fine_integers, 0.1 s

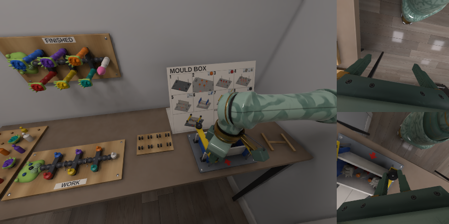R 347 -221 92, 0 0 -100, -60 80 0, 25. L 251 436 35, 1 -1 -100, -99 13 -1, 110. Base. Head -14 43. Camera 187 -20 484, 71 -18 -68, -25 -97 0
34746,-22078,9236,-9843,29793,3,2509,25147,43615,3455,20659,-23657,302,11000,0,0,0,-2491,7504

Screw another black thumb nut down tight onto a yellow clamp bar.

34701,-22054,9200,-1762,31374,27,0,25139,43622,3460,20661,-23659,306,11000,-6,2,-1,-2499,7505
